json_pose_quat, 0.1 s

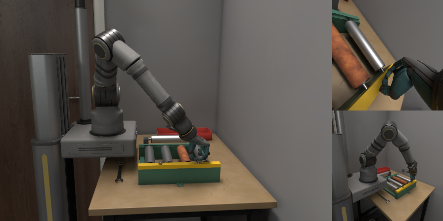R 410 -194 80, 0 0 -100, 98 21 0, 3, tips 15 27 91, 16 48 92, 5 37 53. Base. Camera 207 -1098 465, 9 97 -21, 100 -9 1
{"arm": {"position": [0.410, -0.194, 0.080], "rotation": [0.000, 0.628, 0.778, 0.000], "gripper": 0.003, "thumb": [0.015, 0.027, 0.091], "index": [0.016, 0.048, 0.092], "middle": [0.005, 0.037, 0.053]}, "base": [0.000, 0.000, 0.000]}

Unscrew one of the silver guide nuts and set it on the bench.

{"arm": {"position": [0.409, -0.194, 0.080], "rotation": [0.001, 0.352, 0.936, 0.000], "gripper": 0.000, "thumb": [0.017, 0.045, 0.081], "index": [0.018, 0.031, 0.081], "middle": [0.005, 0.038, 0.053]}}
